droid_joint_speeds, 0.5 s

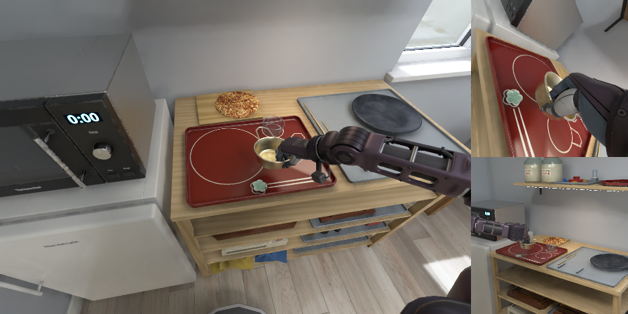R joints 66 74 -82 117 67 -33 11, 477 -213 923, 17 9 -98, 77 60 19, 0, tips 12 34 105, 17 46 106, 4 43 104, -11 40 102, -23 42 91. Torso joints 662. Base. Head -10 48. Camera 128 -17 1381, 65 -11 -75, -17 -98 0

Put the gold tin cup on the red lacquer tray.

[-0.03, -0.14, 0.07, -0.02, -0.78, -0.40, 1.11, 1.00, 0.003, 0.009, -0.006, -0.001, -0.003, -0.003, 0.000, 0.000, 0.000, 0.000, 0.000, 0.000, 0.000, 0.000, 0.000, 0.000, 0.000, 0.000, 0.000, 0.00, 0.00]
